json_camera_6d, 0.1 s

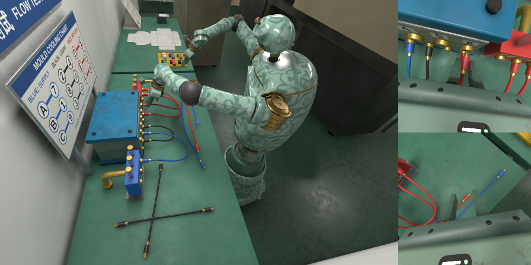R -94 -452 1189, -50 42 76, 43 -64 64, 34. L -281 -160 1005, -53 63 57, -17 -74 65, 17. Base. Camera 790, 9 -67 -74
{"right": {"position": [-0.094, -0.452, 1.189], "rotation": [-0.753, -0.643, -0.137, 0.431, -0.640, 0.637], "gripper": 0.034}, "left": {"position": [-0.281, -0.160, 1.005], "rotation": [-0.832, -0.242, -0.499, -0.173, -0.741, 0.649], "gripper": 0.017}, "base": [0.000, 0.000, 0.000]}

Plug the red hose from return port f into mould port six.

{"right": {"position": [-0.094, -0.452, 1.189], "rotation": [-0.753, -0.643, -0.137, 0.431, -0.640, 0.637], "gripper": 0.034}, "left": {"position": [-0.294, -0.159, 1.002], "rotation": [-0.830, -0.245, -0.502, -0.173, -0.741, 0.648], "gripper": 0.000}, "base": [0.000, 0.000, 0.000]}
